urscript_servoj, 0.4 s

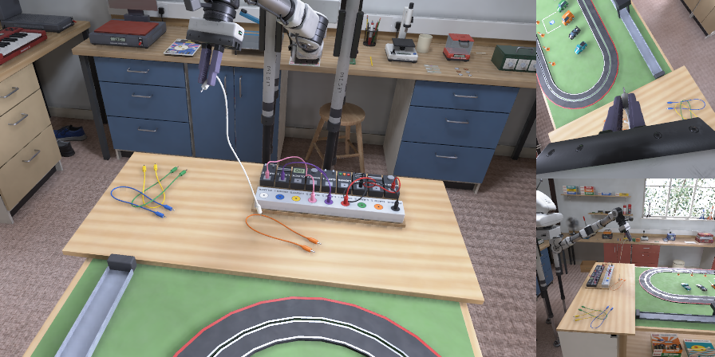R joints -10 116 74 43 95 92 -22, 937 -164 527, 49 -11 -87, -22 -98 0, 11. Torso joints 676. Base. Camera 1774 100 890, -80 -12 -58, -16 99 2
servoj([-0.1823, 2.0192, 1.2908, 0.7475, 1.6578, 1.6012, -0.3816])
rq_move(229)
set_torso([0.676])
set_base([0.000, 0.000, 0.0000])

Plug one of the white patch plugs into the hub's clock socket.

servoj([-0.1847, 2.0192, 1.2896, 0.7486, 1.6569, 1.6014, -0.3811])
rq_move(254)
set_base([-0.001, -0.072, 0.0003])
